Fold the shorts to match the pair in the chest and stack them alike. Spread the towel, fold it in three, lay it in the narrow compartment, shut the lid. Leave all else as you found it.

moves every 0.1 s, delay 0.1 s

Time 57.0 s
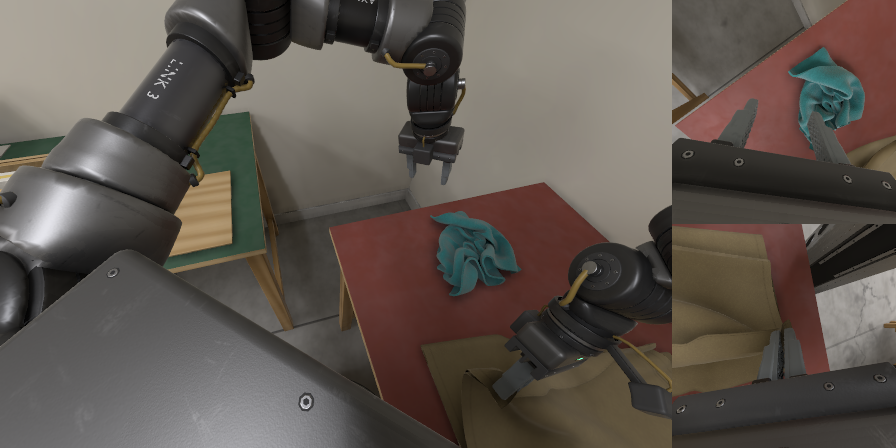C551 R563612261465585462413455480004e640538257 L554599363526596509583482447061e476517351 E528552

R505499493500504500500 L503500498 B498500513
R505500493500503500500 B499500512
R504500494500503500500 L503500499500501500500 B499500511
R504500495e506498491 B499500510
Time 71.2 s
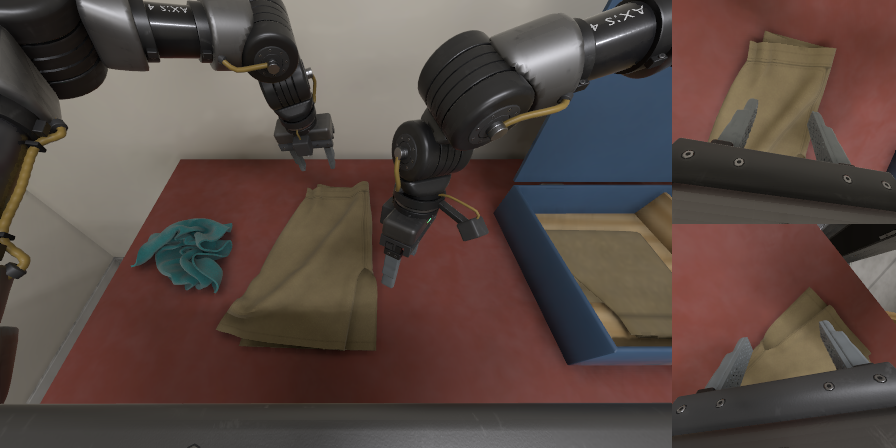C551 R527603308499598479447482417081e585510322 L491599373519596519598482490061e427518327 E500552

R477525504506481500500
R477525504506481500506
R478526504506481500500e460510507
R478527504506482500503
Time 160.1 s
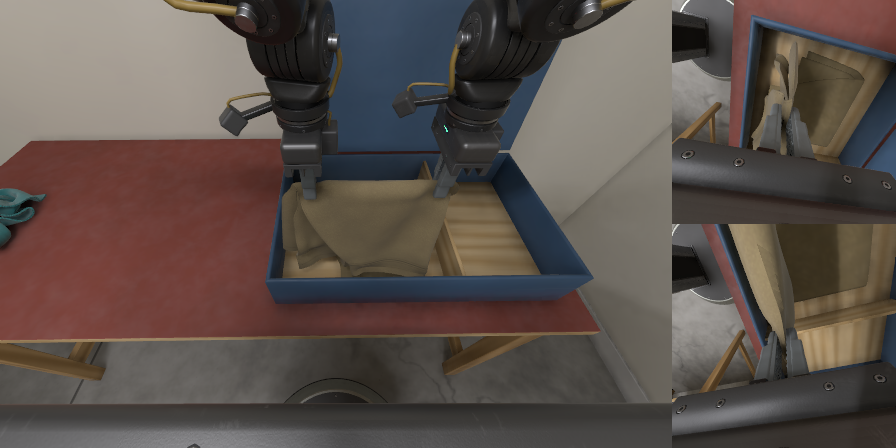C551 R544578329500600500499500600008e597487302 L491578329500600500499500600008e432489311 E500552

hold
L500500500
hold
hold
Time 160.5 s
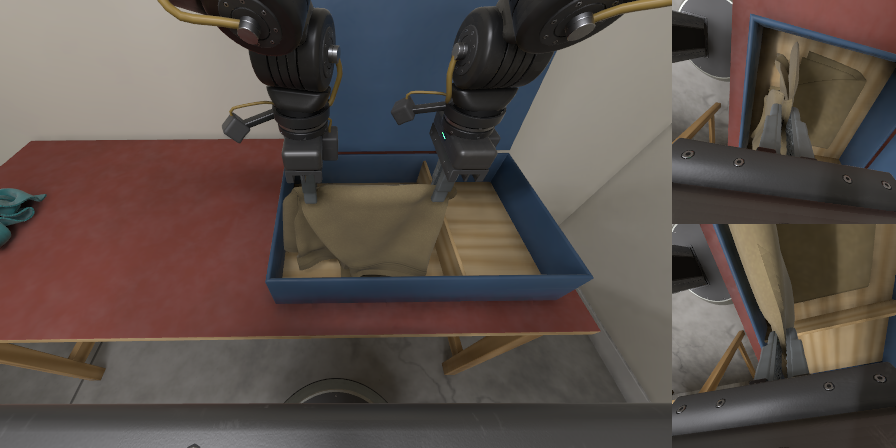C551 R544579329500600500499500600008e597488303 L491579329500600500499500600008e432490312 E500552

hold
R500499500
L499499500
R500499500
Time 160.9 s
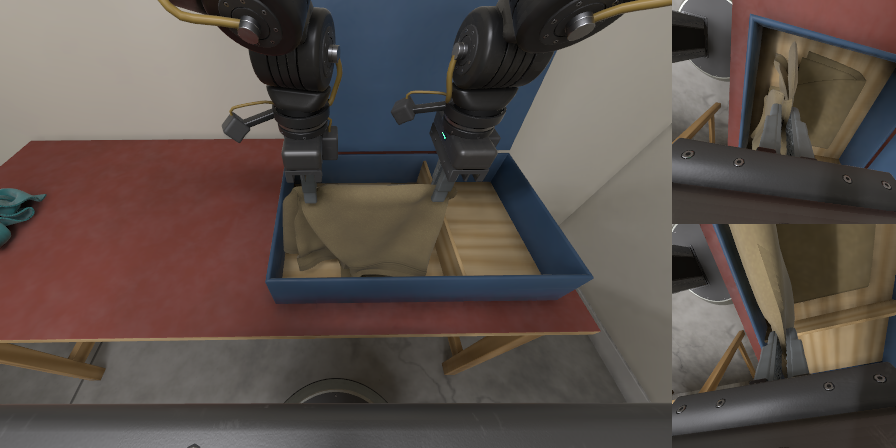C551 R544579329500600500499500600008e597488303 L491579329500600500499500600008e432490312 E500552

hold
hold
R500499500
hold
hold
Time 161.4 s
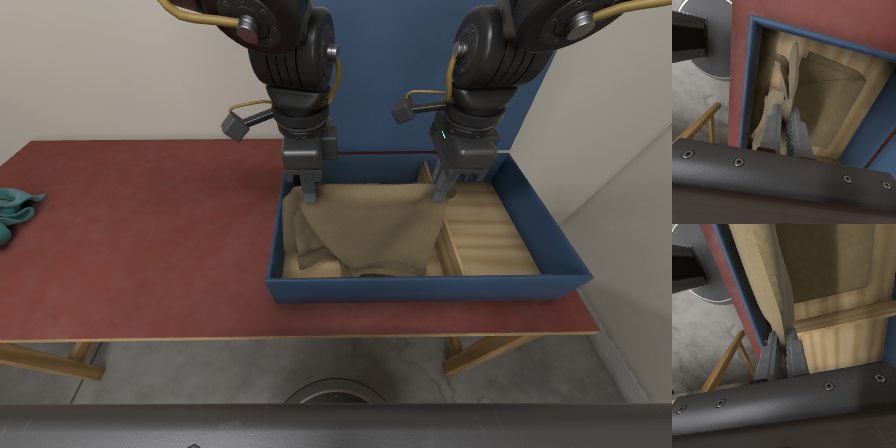C551 R544579329500600500499500600008e597488303 L490579329500600500499500600008e432490312 E500552

hold
hold
hold
hold
hold
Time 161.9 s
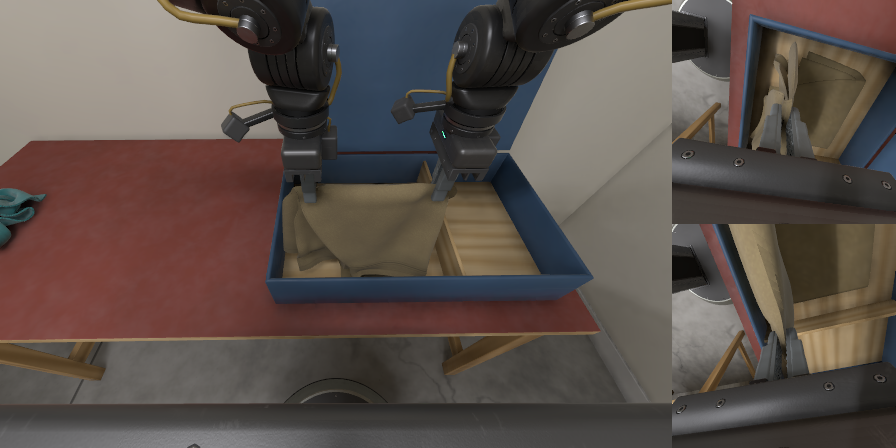C551 R544579329500600500499500600008e597488303 L490579329500600500499500600008e432490312 E500552

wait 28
R500505501 L500505501
R500511503499499500500 L500511503
R500518505498499500500 L500518506499499500500
R500521508 L500521509498499500500
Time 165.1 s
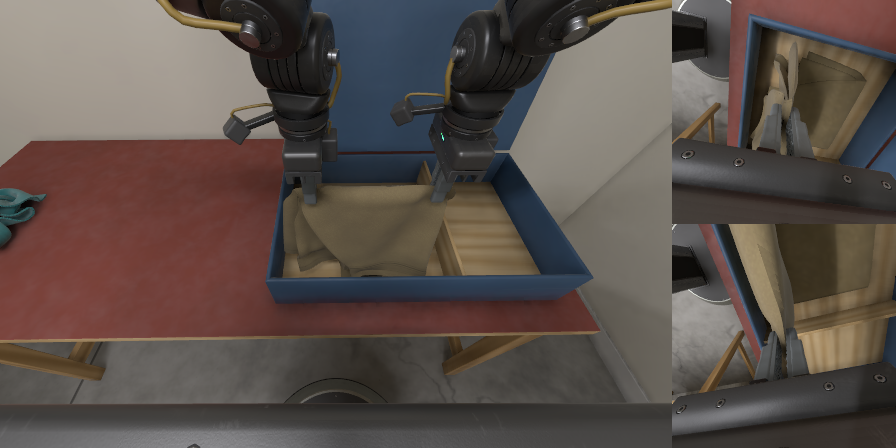C551 R544581330500600499498501600008e597490306 L490581330500600500499500600008e433492314 E500552

R500523509498500500500 L500523510e506514510
R500523510498500500500 L500522510498500500500e506513509
R500521510498499500500 L500521510498500500500
R499520511498499500500 L500520511498500500500
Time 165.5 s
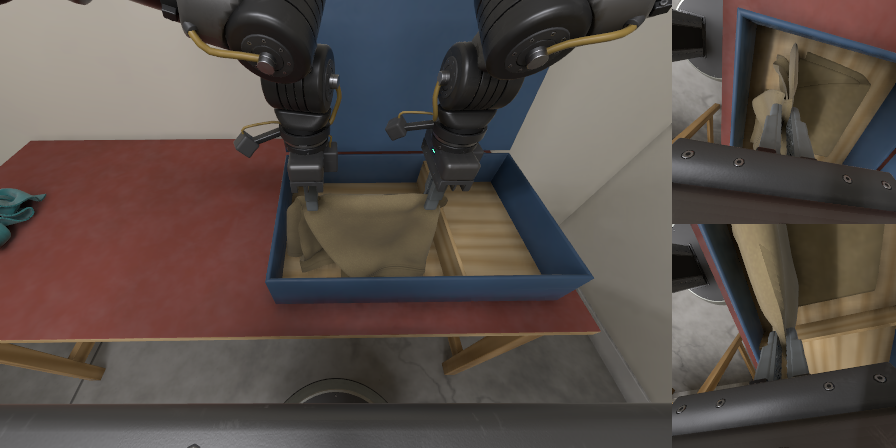C551 R544590333500600496498504600008e595496311 L491590333500600497498503600008e435498317 E500552

R499519512 L500520512
R499519513499500500500 L499519513499500500500
R500518514499500500500 L499518514
R500517516 L499517516499500499500
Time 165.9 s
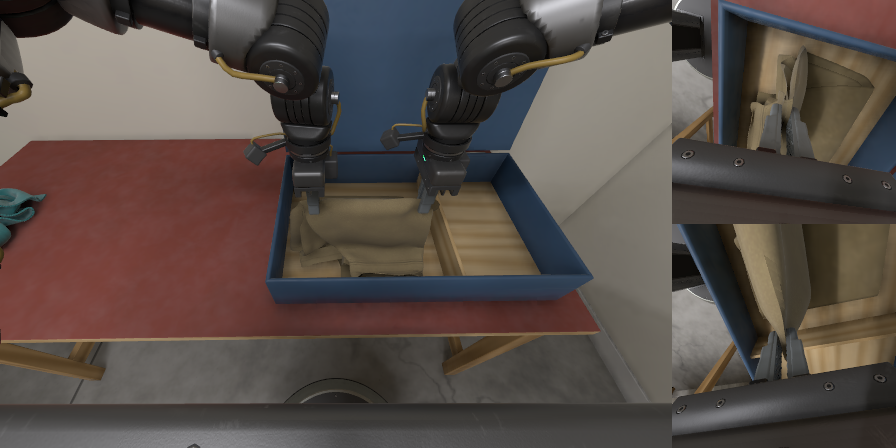C551 R544597338500600495498505600008e593501315 L491597338500600495498505600008e436504321 E500552

R500517517499500500500e492511509 L500516518
R499516518e491510509 L500516519499499499500
R499516519499500500500e490511509 L499516519499499499500
R500515520 L499516519
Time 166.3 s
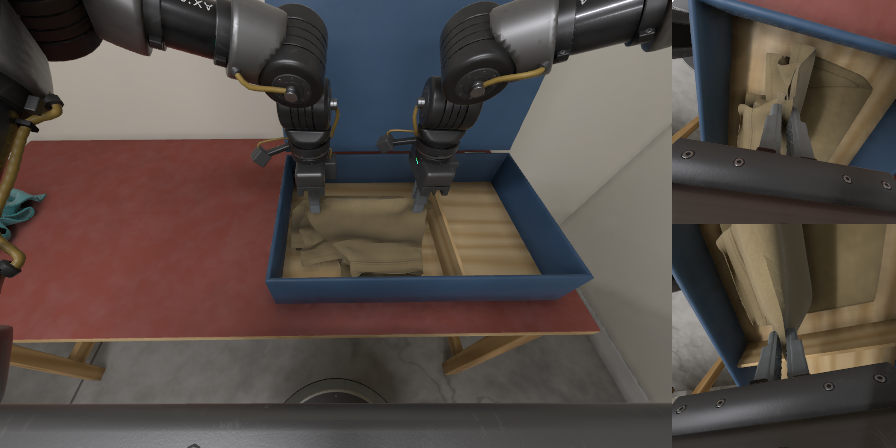C551 R543604345500600493498507600008e590506319 L490604345501600493498507600008e438509324 E500552

R500516520 L499516520499500499500
R500515520499500500500 L500515520
R499516520e491518511 L499515520499500499500
R499515520e493521511 L499516519500500499500
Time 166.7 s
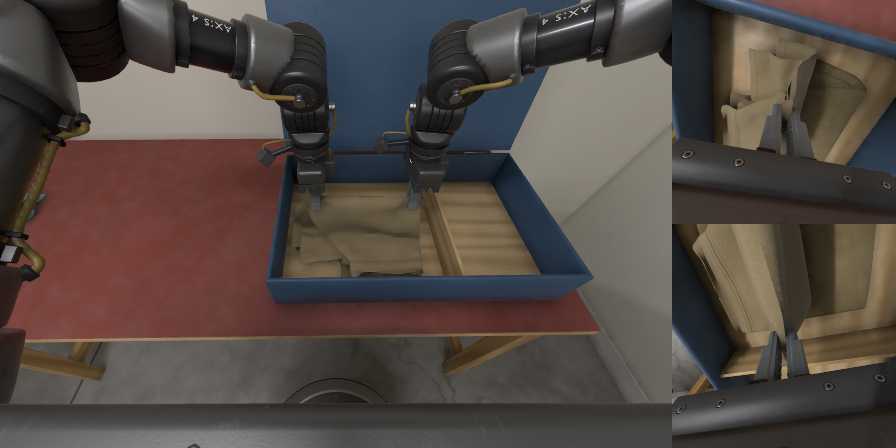C551 R543609352500600492498508600008e586512323 L490609352502600492498508600008e441515326 E500552

R499516518e493521510 L499516519500500498500
R500517518500499500500 L499517518
R500517518 L500516518
R500517518e490519508 L500517518500500499500
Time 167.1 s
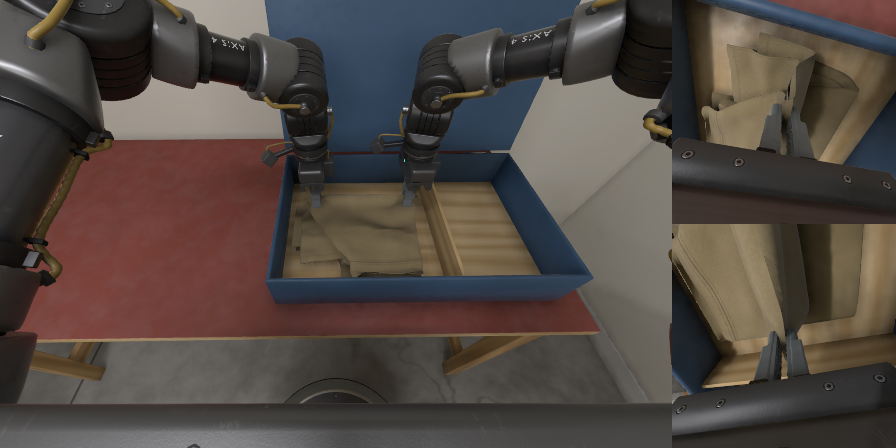C551 R543616359500600491498509600008e583519326 L490616359504600491498509600008e443521328 E500552

R499517518e491521508 L500517518
R500517518e490522508 L499517519501499498500
R499517518 L500517518
R500517517 L499517518
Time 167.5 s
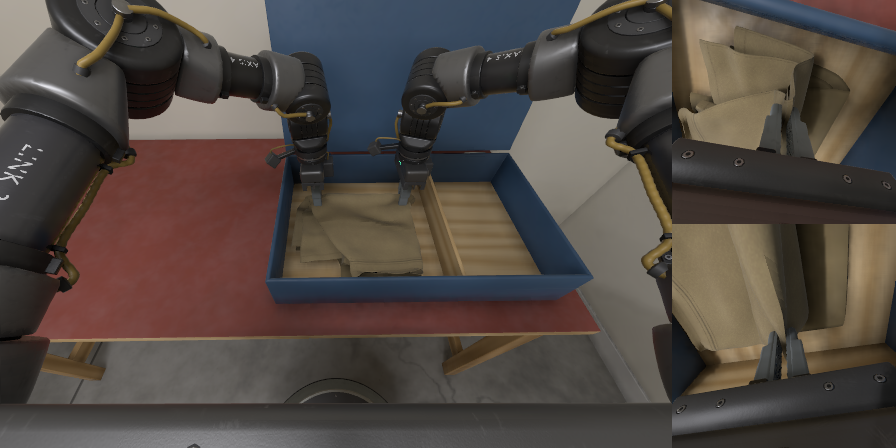C551 R543622366500600491497509600008e579527329 L490622366506599492498509600008e446527329 E500552

R499517517 L499517517500500499500
R500517518e486523506 L499517518e510524503
R500517518 L500517518500500499500e511527503
R500517517 L500517518500500499500e512527503
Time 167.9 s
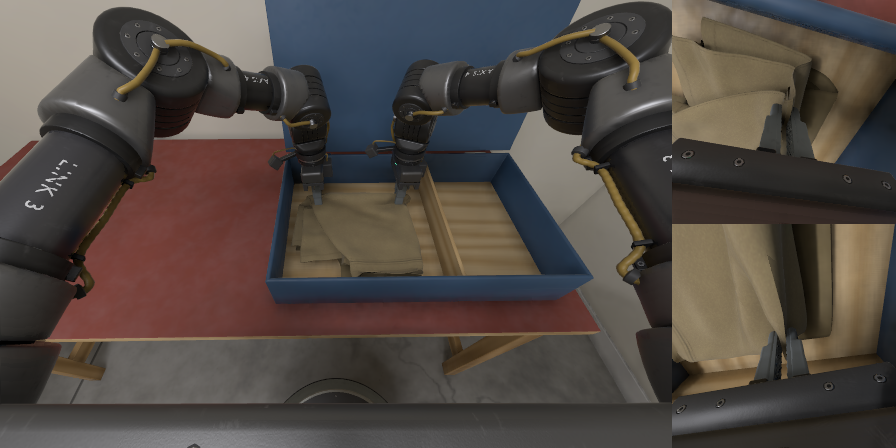C551 R543628373500600491497509600008e573534331 L490628373507599492498508600008e450536330 E500552

R500515514 L500514515500500499500e513523501
R500511510 L499511510e510517501
R500506506e493511501 L500506505e506508501
L499504502
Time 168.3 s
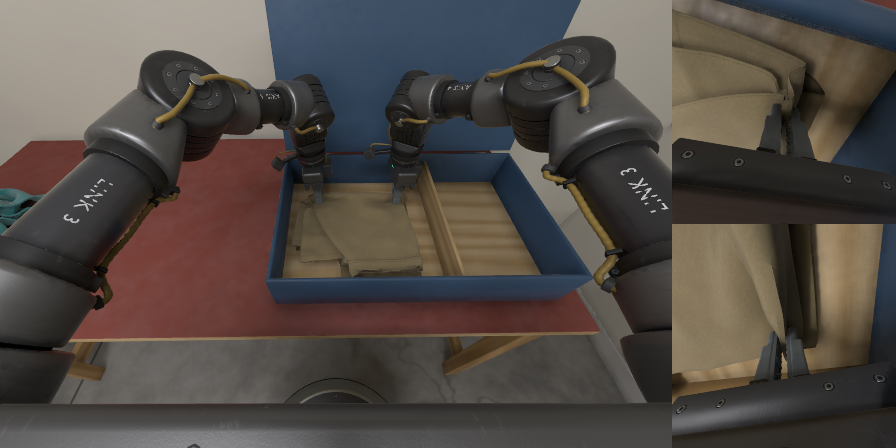C551 R543634378500600491497509600008e569539332 L490633378509599491498509600008e454542331 E500552

hold
hold
hold
hold
L500500500500500500500
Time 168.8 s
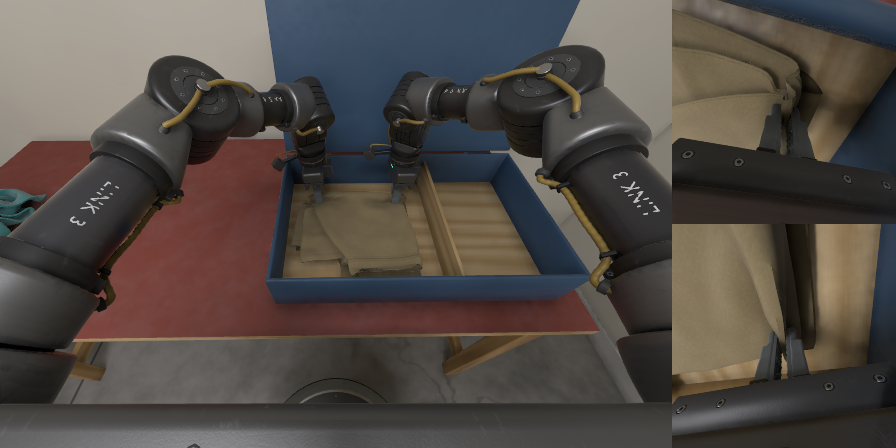C551 R543634378500600492497508600008e569540332 L490634378509599492498508600008e454542331 E500552

hold
hold
hold
L500500500
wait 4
R500500501500500500507 L499502500500500500507
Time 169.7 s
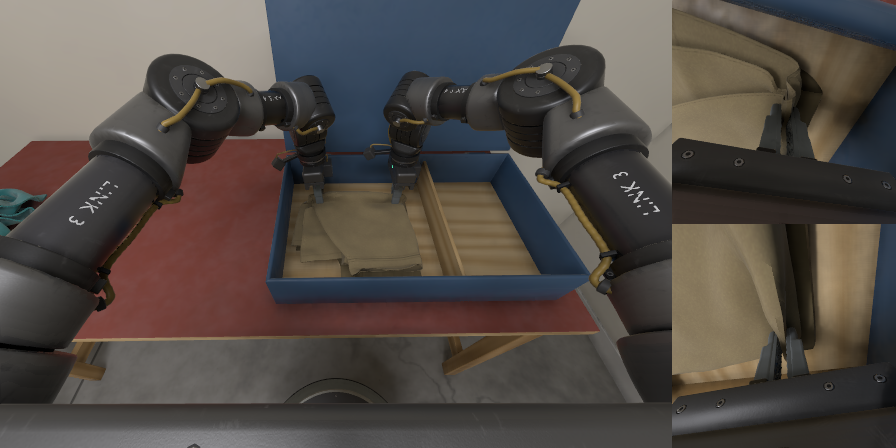C551 R543634378500600491497508600008e569540332 L490633378509599492498509600008e454542331 E500552

R501500501500501500510 L498504500500500500510
R501499500500501499503
R501499500500501499503 L499502500500500500513
R501498500
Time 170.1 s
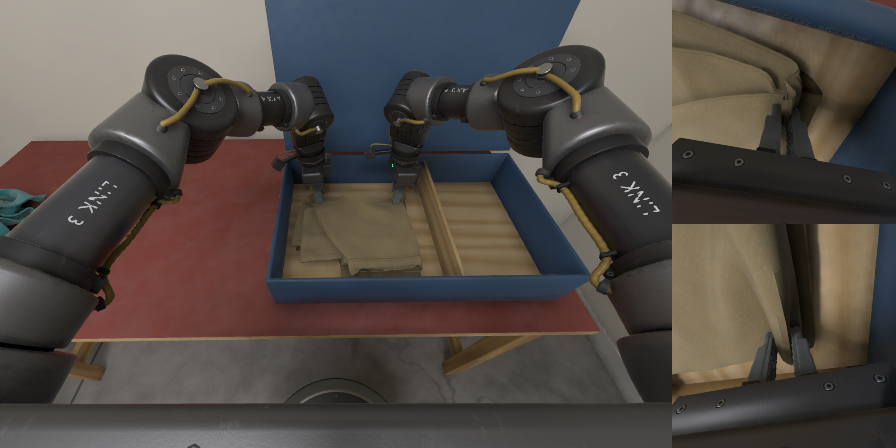C551 R543634378500600491498509600012e568540332 L490634378509599492498508600008e454542331 E500552

R501498500500500500532 L499501499500500501536
hold
hold
R500499500
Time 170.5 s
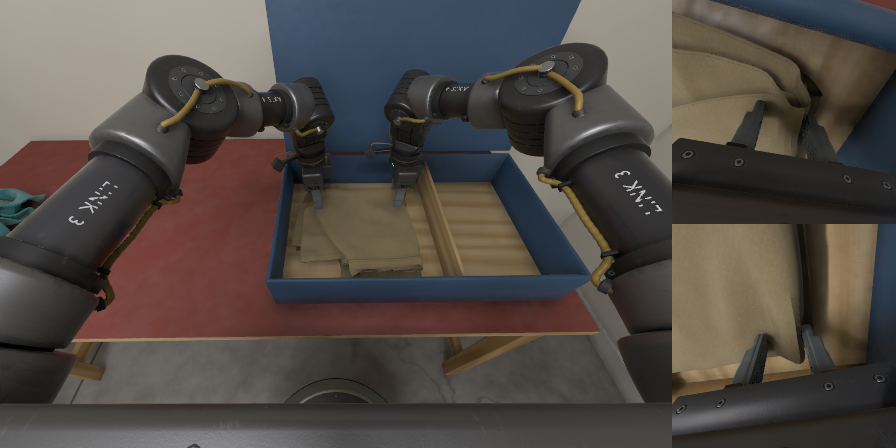C551 R543633378500600491498509600044e569540332 L489634378508599492498509600044e454542330 E500552

L500498500
R499495500 L500495500
R500491500 L500490500
R500485500501500500500 L500485500501500500500
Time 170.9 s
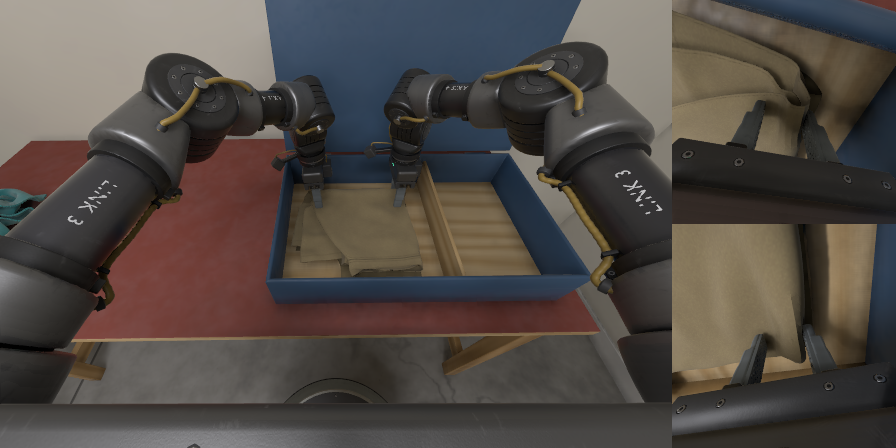C551 R543632378500600491498509600044e569539332 L490632378508599492498509600044e454541330 E500552

R500482500501500500503 L500482500502500500503
R500480500502500500500 L500480501
R500480501502500500504 L500481500501500500504
R500481500 L500480501501500500500
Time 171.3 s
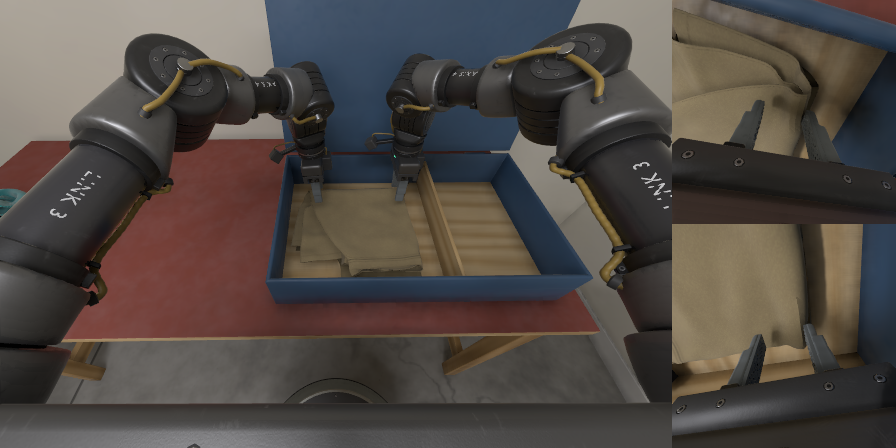C551 R543625379500600494498506600048e571534331 L490625378508599494498506600048e452536330 E500552

R501480500501500500500 L500480499
R503476495501500500500 L495475495502500500500
R507472490502500500500 L491472489
R510468487 L488468485502500500500
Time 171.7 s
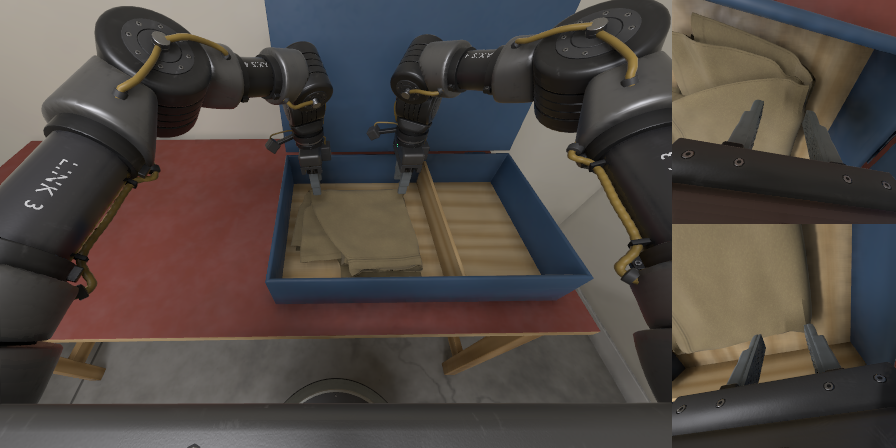C551 R544616377500600495498505600048e575527329 L488617377508600496498504600048e447528329 E500552

R510467485501500500500 L488468484
R511468486501500500500 L488468484501500500500
R510469486501500500503 L489469485501500500500
R510469486501500500500e519474487 L488469485501500500500e477472490
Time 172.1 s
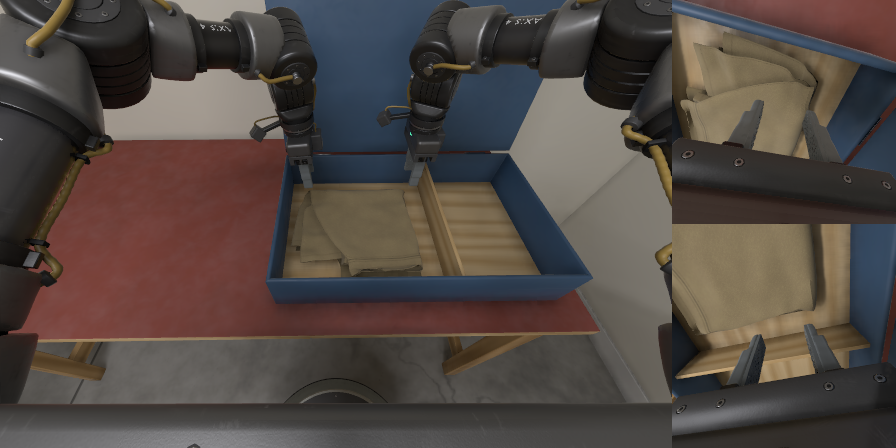C551 R548604372500600497498503600051e583519326 L484605371508600498498502600048e437519327 E500552

R510468485501500500500e516471485 L488468485501500500500
R511467485501500500500e514468483 L487468484501500500500
R510469486501500500500e513472483 L489469484501500500503
R508474489501500500500 L490474487501500500500
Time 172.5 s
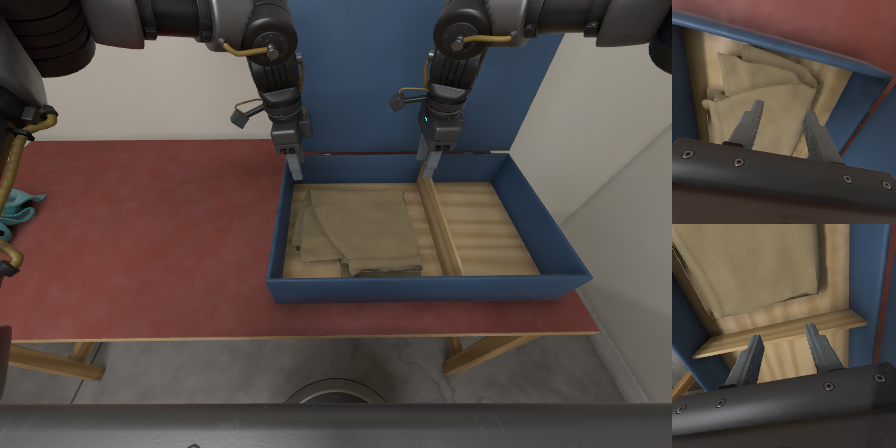C551 R552593367500600499498501600051e589508320 L479593365508600500498501600048e429509323 E500552

R506481491 L493480491
R504489495 L496489495
hold
hold
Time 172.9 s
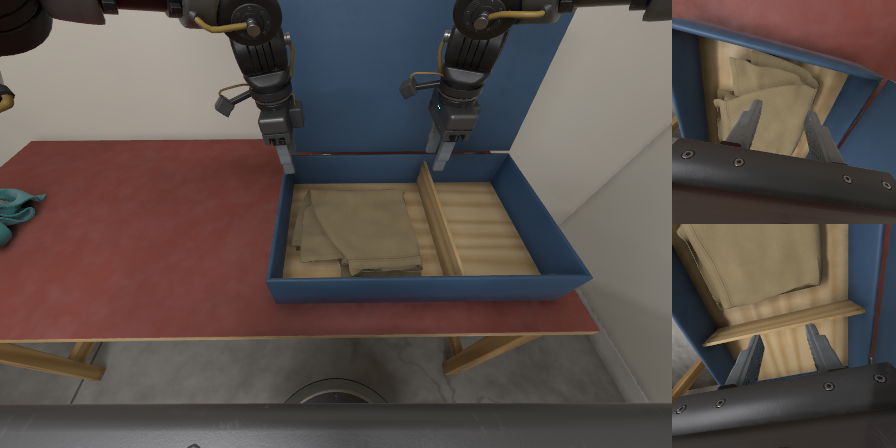C551 R554587364500600500498500600051e592504317 L477588363508600500498500600051e426505321 E500552

hold
R499500500
hold
hold
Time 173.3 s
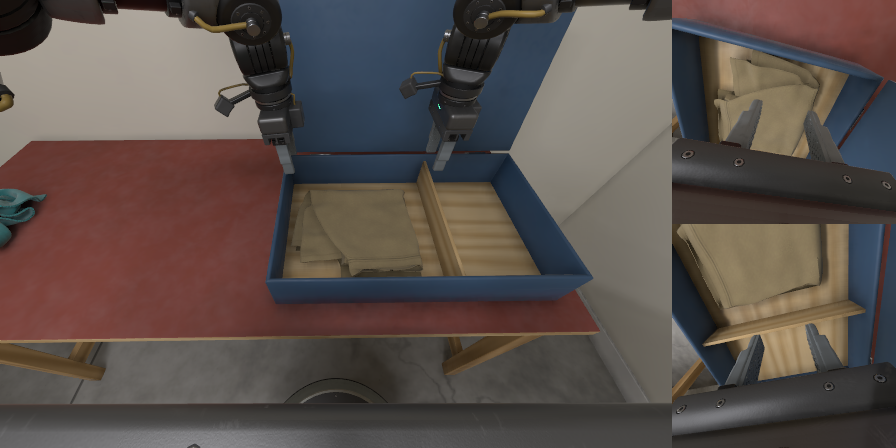C551 R554587364500600500498500600051e591504317 L477588363508600500498500600051e426505321 E500552

hold
B500500502
B500500506
B500500514
B500500522
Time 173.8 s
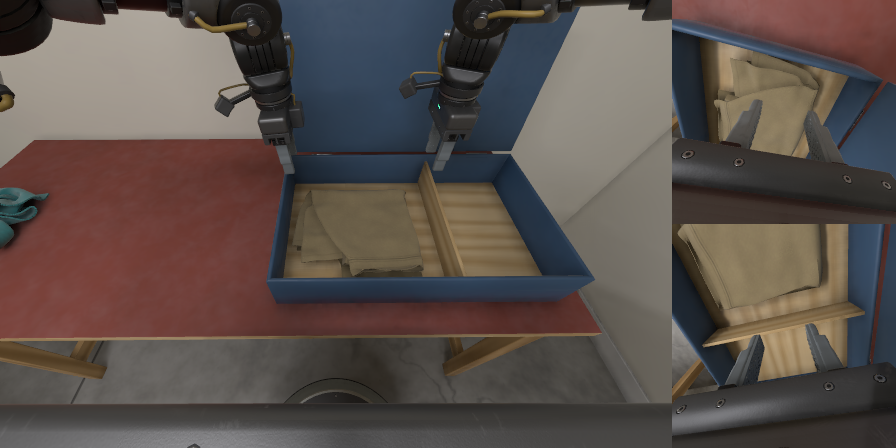C551 R553587364500600500498500600051e591504317 L477588363508600500498500600051e426505321 E500552

L498500500 B500500531
R498500500 B500500538
B500500545
B500500551
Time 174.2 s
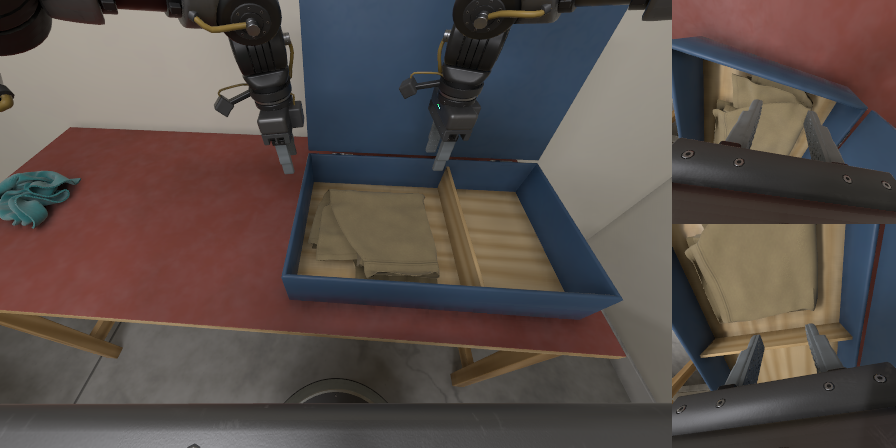C551 R553588364500600499498501600051e591504317 L477588363508600500498500600051e426505321 E500552

R499499500 L499500499 B500500556
B500500562
R498499500 B500500568
B500500574
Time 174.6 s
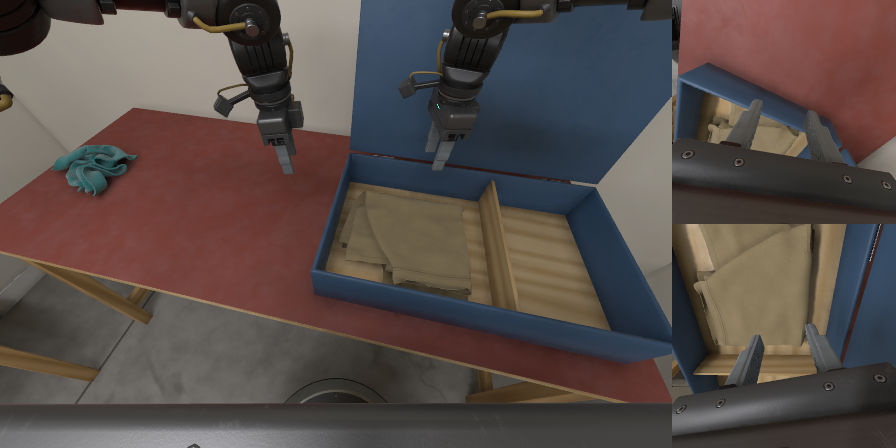C551 R553587364500600499498501600051e591504317 L477588363508600500498500600051e425505321 E500552

L499500500 B500500579
B500500581
B500500584
L500499499 B500500586
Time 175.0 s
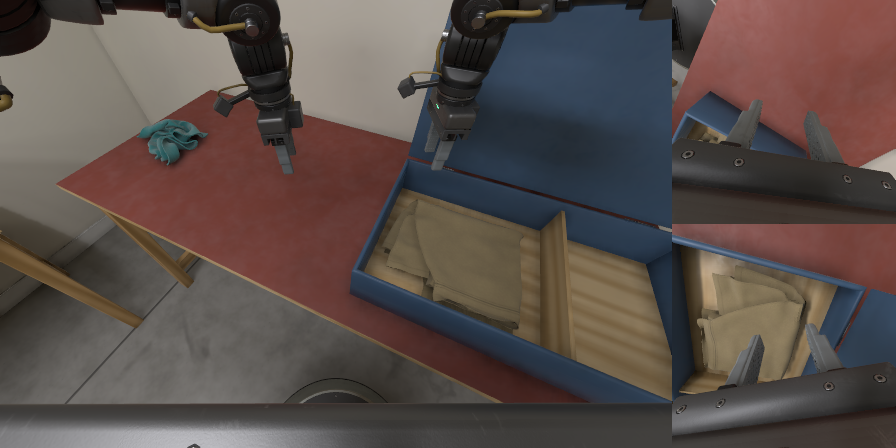C551 R553587364500600499498501600051e591504317 L477588363508600500498500600051e426505321 E500552

L499499499 B500500588
B500500590
R499500500 B500500591
B500500590
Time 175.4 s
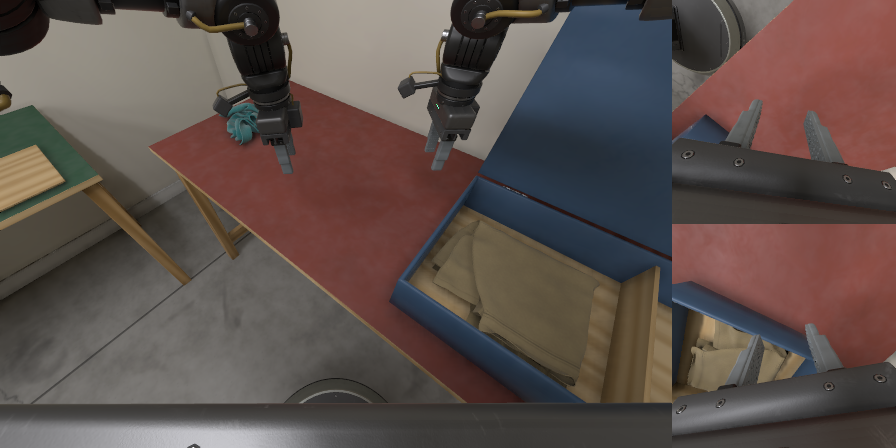C551 R553587365500600499498501600051e591504317 L477588363508600500498500600051e425505321 E500552

B500500589
B500500586
R501499499 B500500585
B500500582
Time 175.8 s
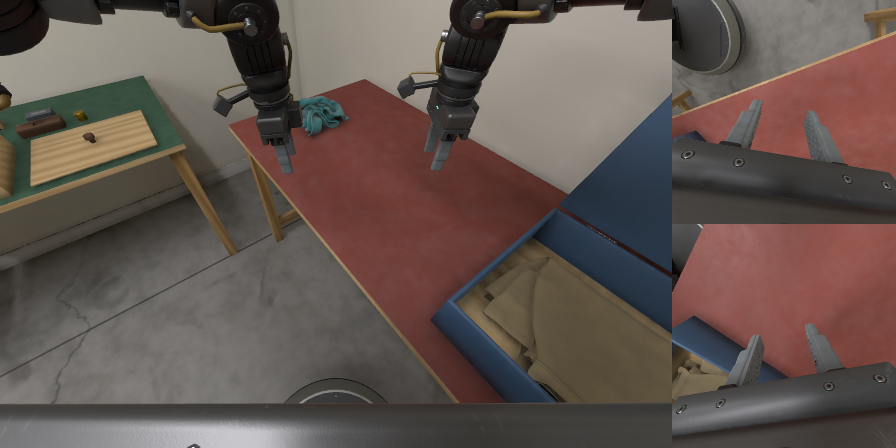C551 R553588365500600499498501600051e591504317 L477588363508600500498500600051e425505321 E500552

B500500577
B500500574
L501500499 B500500568
B500500564
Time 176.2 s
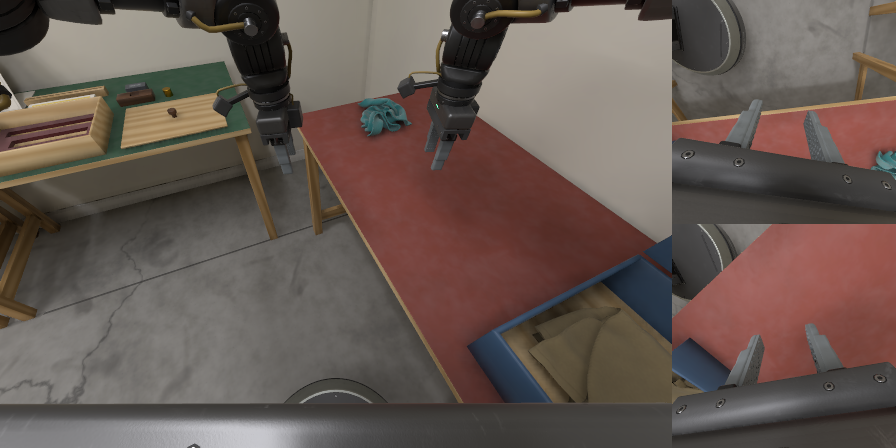C551 R553587365500600499498501600051e591504317 L477588363509600500498500600051e425505321 E500552

R501500499 B500500557
B500500550
L501499500 B500500543
R502500500 L502499500 B500500537
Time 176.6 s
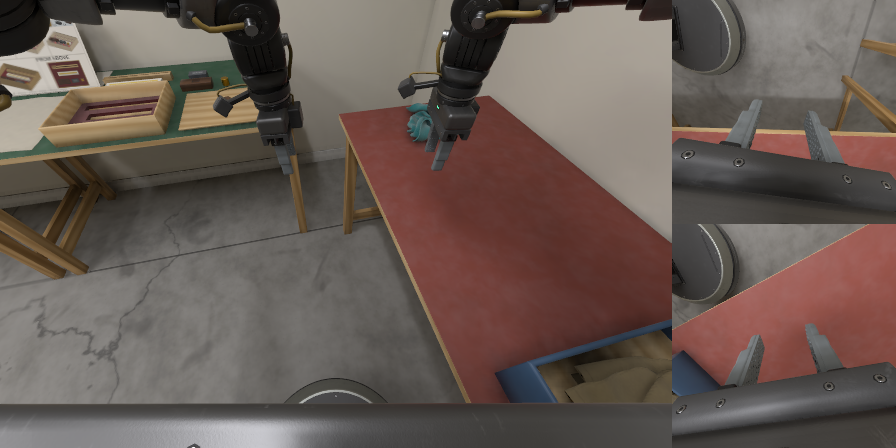C551 R553587364500600499498501600051e591504317 L477588363509600500498500600051e426505321 E500552

B500500529
L501500500 B500500522
R501500499 B500500514
R502500499 L502500500
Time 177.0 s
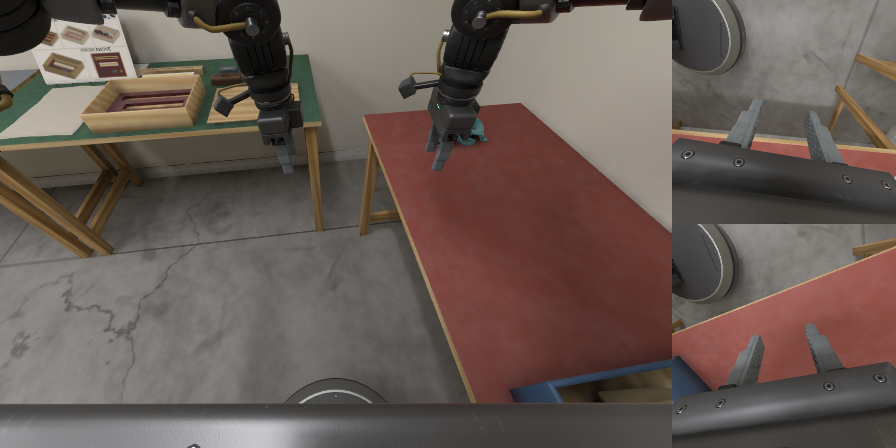C551 R553587365500600499498501600051e591504317 L477588363509600500498500600051e426505321 E500552

B503500501
B510500499
B518500500
B526500500
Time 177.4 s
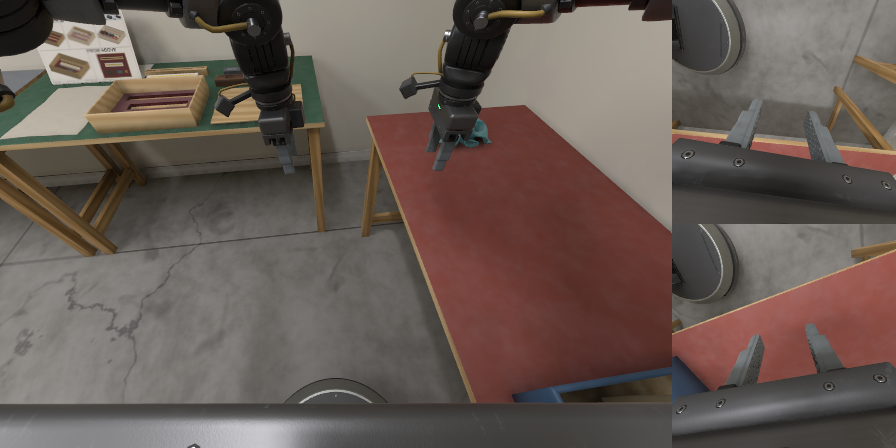C551 R554587365500600500498500600051e591504318 L477587363508600500498500600051e426506322 E500552

B533500500
B541500500
B546500500
B552500501
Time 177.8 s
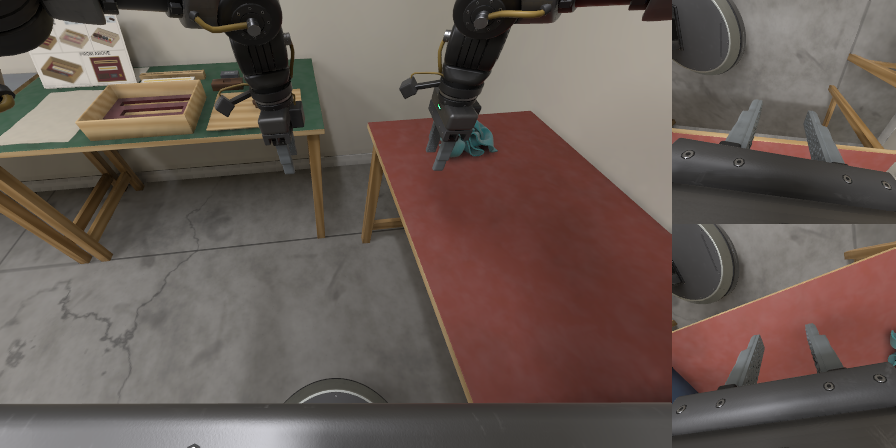C551 R554587365500600500498500600051e592504318 L477588363508600500498500600051e426505321 E500552

B558500501
B563500501
B567500501
B570500501
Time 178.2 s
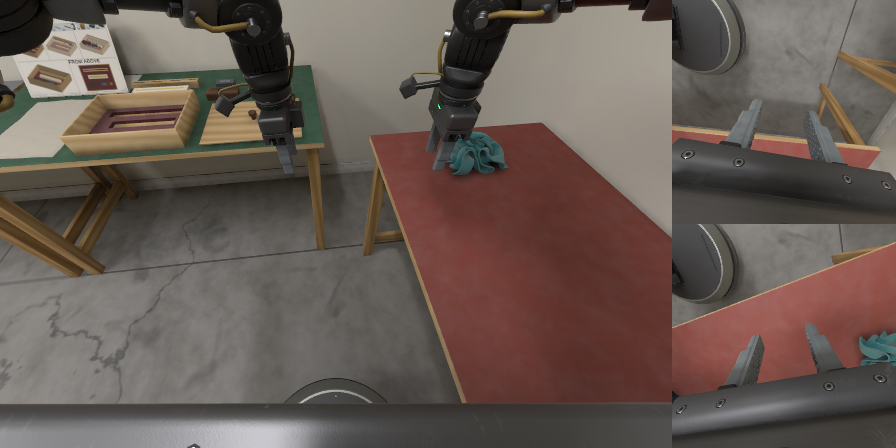C551 R554587364500600500498500600051e592504317 L477588363508600500498500600051e426505321 E500552

B573500501
B573500500
B576500501
B575500501
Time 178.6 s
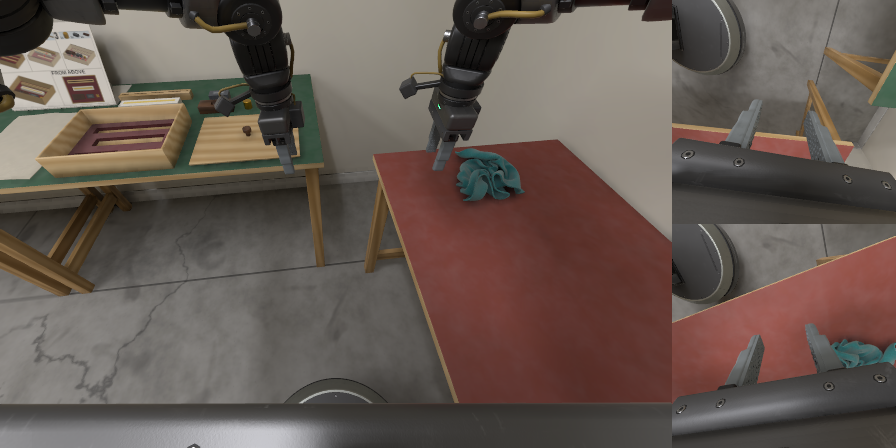C551 R554587365500600500498500600051e592504318 L477588363508600500498500600051e426505322 E500552

B573500501
B571500500
B569500501
B566500501
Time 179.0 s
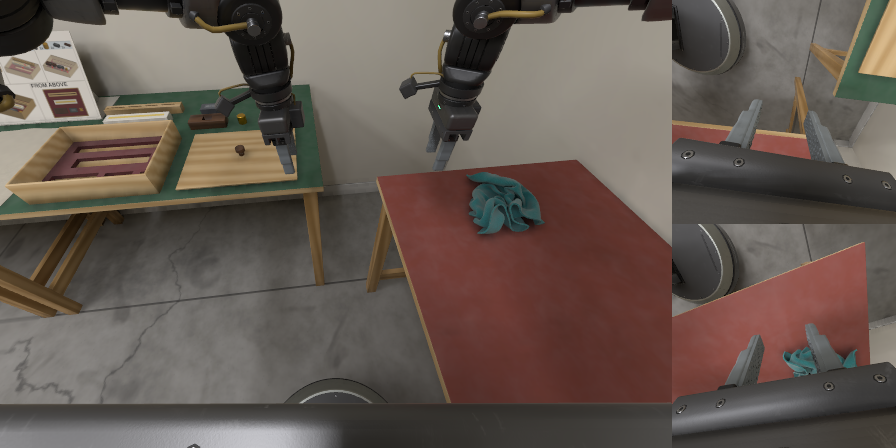C551 R554587364500600499498501600051e591504317 L477588363508600500498500600051e426505321 E500552

B561500501
B555500500
B550500500
B543500500
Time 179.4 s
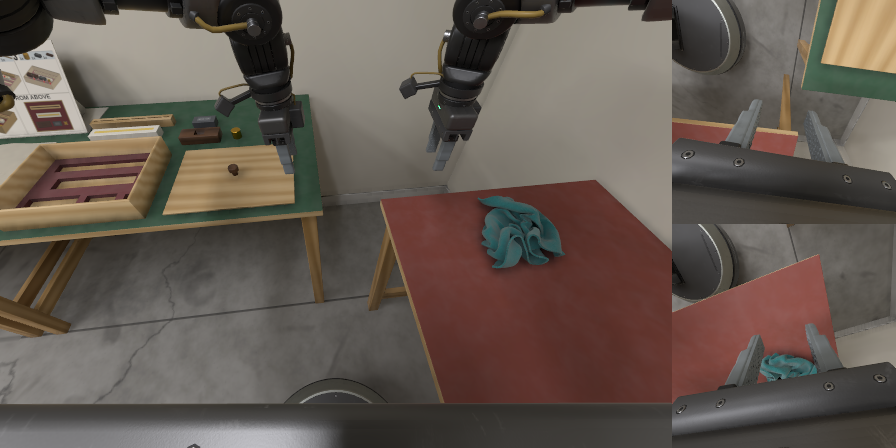C552 R554588364500600499498501600051e592504317 L477588363508600500498500600051e426505321 E500552

B537500501
B530500501
B522500500
B514500500
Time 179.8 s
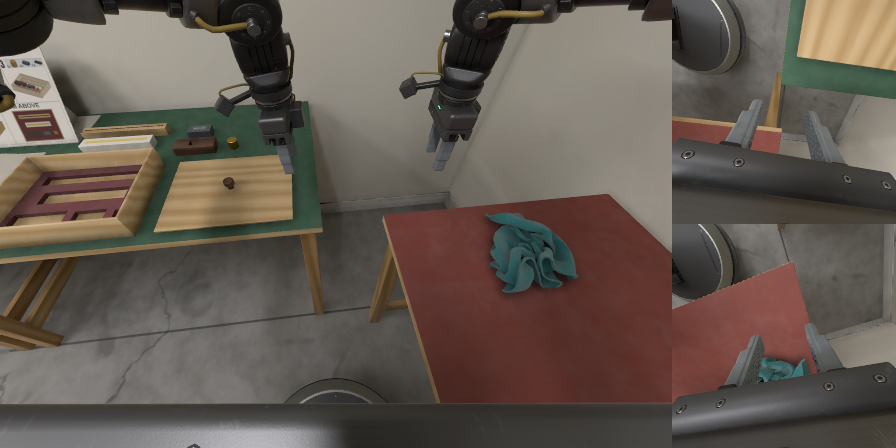C552 R554588364500600499498501600051e592504317 L477588363508600500498501600051e426505320 E500552

B507500500
B503500495
B503500486
B507500474
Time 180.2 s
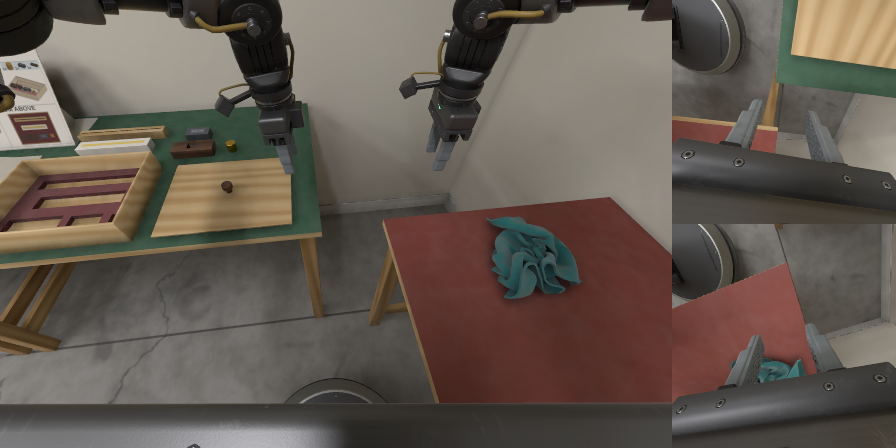C551 R554587365501600500498500600051e592504318 L477588363509600500498500600051e426505322 E500552

B511500464
L502501502 B514500454
R502501501 L502501501 B516499444
R502499499 B518499435
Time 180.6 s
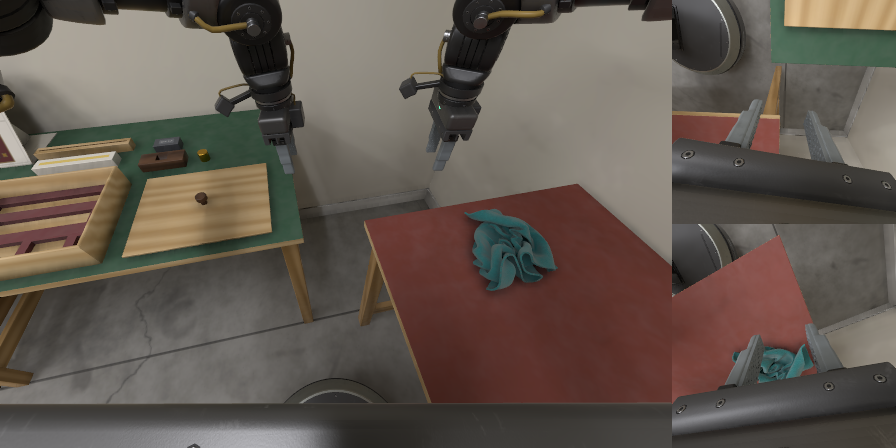C551 R554588364500600499498501600051e592504317 L478588363509600500498500600051e426505321 E500552

L502499499 B520499429
R502500499 B522499425
B524498419
L501500501500501500500 B525498415
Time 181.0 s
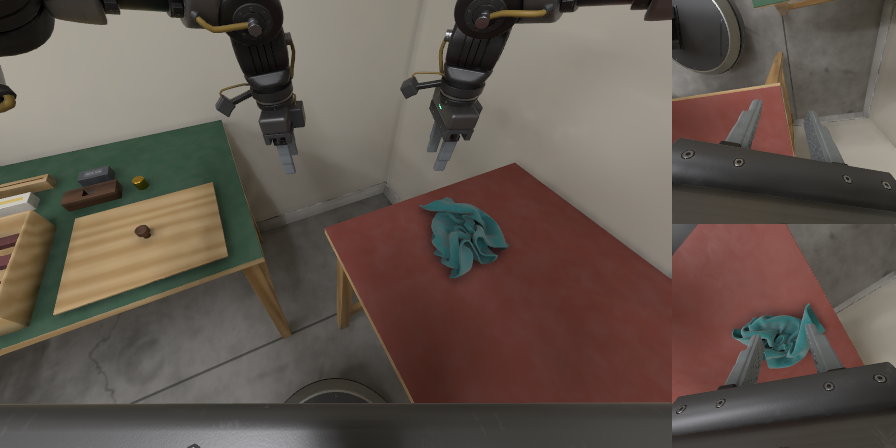C551 R554587364500600500498500600051e592504317 L478588363508600500498500600051e427505321 E500552

R501500500 L501500500 B525498414
B525498416
B524498417
B523498421
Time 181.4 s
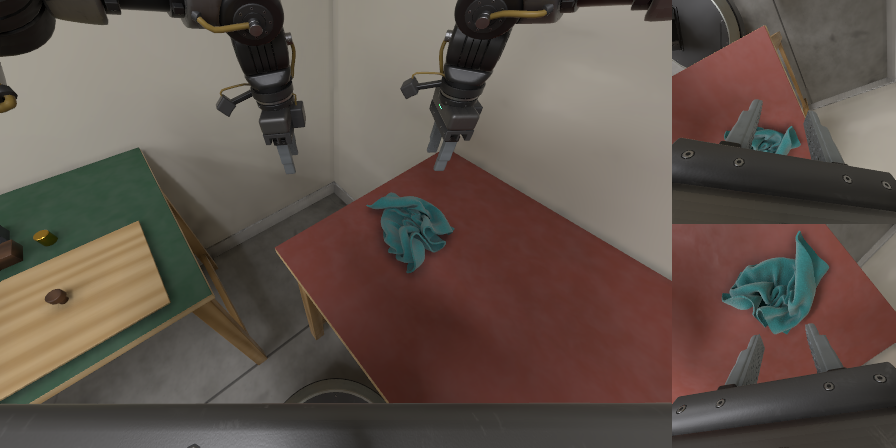C551 R554588364500600499498501600051e592504317 L478588363508600500499500600051e426505321 E500552

B522498426
B521499432
B518499439
B515499447
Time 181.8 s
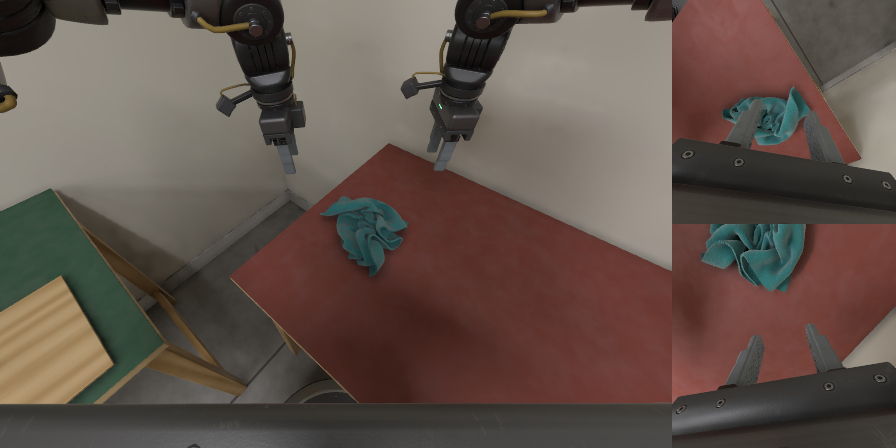C552 R554588364500600499498501600051e592504317 L478588363508600500499500600051e426505321 E500552

B513499456
R498499498 L498499498 B510499467
B507500478
R497499500 B503500489
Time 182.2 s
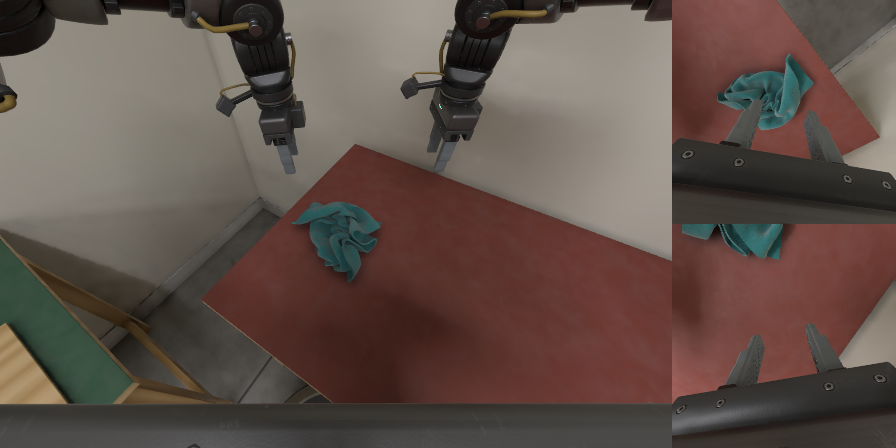C551 R554588364500600499498501600051e591504317 L477588363508600500499500600051e426505321 E500552

L498499499
L498499499
L499499499501499500500
hold
